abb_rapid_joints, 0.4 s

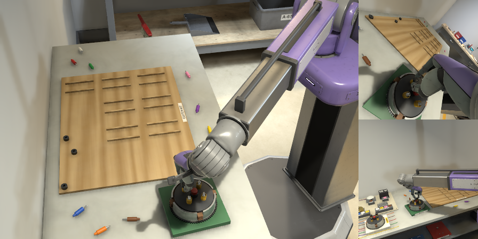R joints -31 86 223 -31 -107 122, 659 250 951, 0 0 -100, -7 -100 0, 0, tips 15 32 122, 16 62 122, 7 32 70, -8 28 65, -18 31 56. Torso joints 705. Base. Camera 997 916 1847, -32 -67 -67, -90 43 0
MoveAbsJ [-30.9,85.8,222.9,-30.7,-106.6,121.7], vmax, fine, tool0;
g_MoveTo 0.0;
Set_thumb [15.4,32.2,121.7];
Set_index [16.1,61.8,122.2];
Set_middle [6.7,32.3,69.8];
Set_ring [-8.5,28.5,64.7];
Set_little [-17.8,30.8,56.3];
Set_torso [704.7];
Set_base [0.0,0.0,0.0];

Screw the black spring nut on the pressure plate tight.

MoveAbsJ [-31.0,85.3,118.9,-35.7,-74.2,76.0], vmax, fine, tool0;
g_MoveTo 12.4;
Set_thumb [15.3,23.9,121.6];
Set_index [15.1,70.1,123.2];
Set_middle [6.7,32.3,79.4];
Set_ring [-8.4,29.4,70.6];
Set_little [-17.3,30.7,62.6];
Set_base [0.0,-0.1,0.0];
